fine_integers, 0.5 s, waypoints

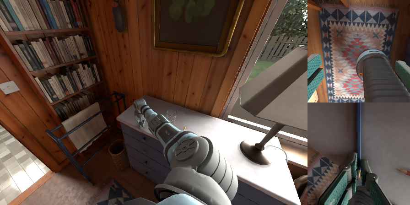R 448 -550 23, 11 -15 -98, -80 -59 0, 6. L 552 212 164, 0 0 -100, 0 -100 0, 120. Camera 65 -75 664, 41 -70 -58, -86 -51 0
44810,-55007,2319,27230,-13759,2582,597,55229,21239,16440,31409,11,-12,12000

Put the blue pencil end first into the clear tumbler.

42384,-59065,9908,28514,-6965,636,0,55199,21151,16483,31414,7,-2,12000
